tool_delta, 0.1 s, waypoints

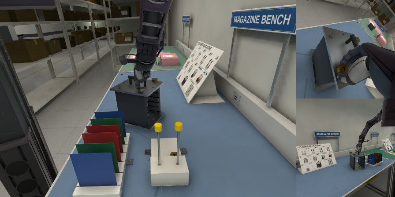R -42 232 588, -1 100 0, -27 -1 96, 20, tips 12 22 104, 21 54 106, 6 55 105, -8 35 47, -18 35 43. Base. Camera 415, -2 43 90, 100 6 0

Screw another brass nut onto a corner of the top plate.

R501500499501499541485t502513497i499493498m500495498r500500500l500500500 B500500500
